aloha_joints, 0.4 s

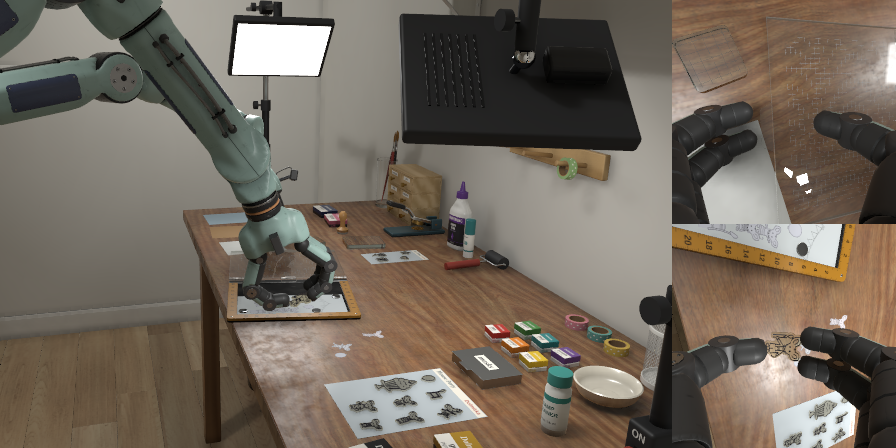R joints -36 56 -30 98 16 17 0, 699 -42 83, 37 11 -92, 92 -13 36, 29, tips 0 -27 159, 15 24 160, -15 24 160. L joints 19 66 -17 45 9 66 25, 799 440 35, 29 -32 -90, -18 -94 27, 56, tips 0 40 165, 15 -38 166, -15 -38 166. Torso joints 498. Camera 404 -1085 529, 31 91 -28, 95 -32 3
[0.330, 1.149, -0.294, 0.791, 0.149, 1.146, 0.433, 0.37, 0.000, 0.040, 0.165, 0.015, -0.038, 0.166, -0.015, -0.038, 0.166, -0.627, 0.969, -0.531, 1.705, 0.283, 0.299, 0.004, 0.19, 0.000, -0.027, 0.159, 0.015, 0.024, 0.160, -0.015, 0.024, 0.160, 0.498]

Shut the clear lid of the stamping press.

[0.331, 1.157, -0.291, 0.797, 0.154, 1.130, 0.436, 0.37, 0.000, 0.040, 0.165, 0.015, -0.039, 0.166, -0.015, -0.039, 0.166, -0.733, 1.047, -0.513, 1.644, 0.356, 0.317, 0.133, 0.09, 0.000, -0.024, 0.157, 0.015, 0.021, 0.158, -0.015, 0.021, 0.159, 0.498]
